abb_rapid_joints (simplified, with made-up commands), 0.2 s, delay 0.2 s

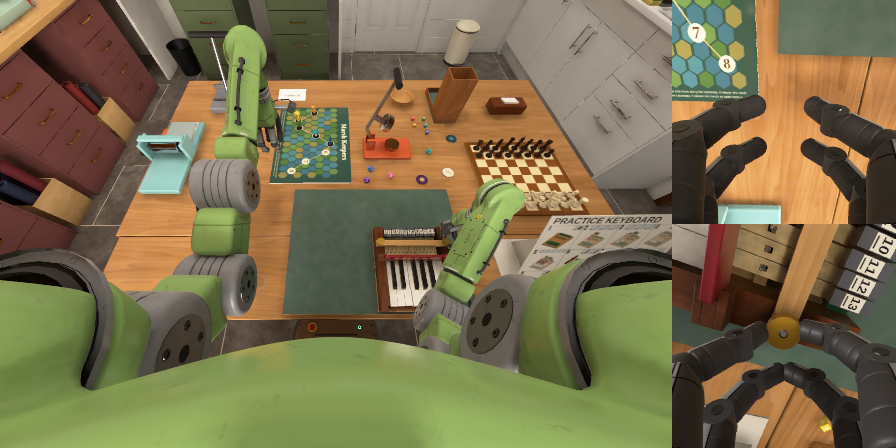R joints 31 -21 52 81 123 143 71, 390 -388 883, 1 -2 -100, 93 36 0, 18, tips 18 -17 146, 18 17 146, -18 4 146, -18 -5 145. L joints 0 34 60 16 55 -142 56, 641 196 1063, 0 1 -100, -100 0 0, 27, tips 18 22 147, 18 -21 147, -18 -21 147, -18 22 147. Torso joints 751. Base. Head 0 63. Camera 98 -1 1577, 45 0 -89, 0 -100 0
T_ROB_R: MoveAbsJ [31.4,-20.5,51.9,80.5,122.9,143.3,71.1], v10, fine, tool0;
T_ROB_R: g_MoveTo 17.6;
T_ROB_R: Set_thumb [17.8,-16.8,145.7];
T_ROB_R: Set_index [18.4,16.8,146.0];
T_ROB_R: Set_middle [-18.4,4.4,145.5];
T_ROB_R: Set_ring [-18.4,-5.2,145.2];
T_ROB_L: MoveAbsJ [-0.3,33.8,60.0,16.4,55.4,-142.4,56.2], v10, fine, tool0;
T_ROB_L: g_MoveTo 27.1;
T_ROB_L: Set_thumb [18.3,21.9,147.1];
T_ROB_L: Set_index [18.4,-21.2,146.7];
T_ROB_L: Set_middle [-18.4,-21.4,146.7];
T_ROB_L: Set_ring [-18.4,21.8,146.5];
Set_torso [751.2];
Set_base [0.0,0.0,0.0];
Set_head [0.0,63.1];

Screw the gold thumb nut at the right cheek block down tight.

T_ROB_R: MoveAbsJ [31.8,-19.7,49.6,82.9,120.7,145.6,83.9], v50, fine, tool0;
T_ROB_R: g_MoveTo 2.7;
T_ROB_R: Set_thumb [18.6,5.3,135.1];
T_ROB_R: Set_index [18.4,-16.0,129.0];
T_ROB_R: Set_middle [-18.4,-25.8,125.2];
T_ROB_R: Set_ring [-18.4,24.8,126.0];
T_ROB_L: MoveAbsJ [-0.3,33.8,60.1,16.4,55.4,-142.5,56.2], v10, fine, tool0;
T_ROB_L: g_MoveTo 27.2;
T_ROB_L: Set_thumb [18.3,21.7,147.3];
T_ROB_L: Set_index [18.4,-21.0,146.7];
T_ROB_L: Set_middle [-18.4,-20.8,146.8];
T_ROB_L: Set_ring [-18.4,22.5,146.3];
Set_head [0.0,62.9];
